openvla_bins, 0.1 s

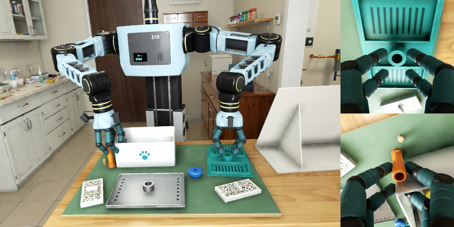R -190 117 790, 16 94 29, 30 -33 89, 14, tips 18 -13 131, 19 17 131, -19 11 131, -19 -8 129. L 194 116 799, 4 96 29, 99 1 -14, 27, tips 19 22 131, 19 -22 131, -19 -22 131, -19 21 131. Base. Camera 416, -4 -95 -29

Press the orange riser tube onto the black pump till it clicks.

128 128 128 128 128 128 57 128 124 128 128 132 128 128 133 128 128 123 129 128 128 128 128 128 128 64 128 128 128 128 128 128 128 128 128 128 128 128 128 128 128
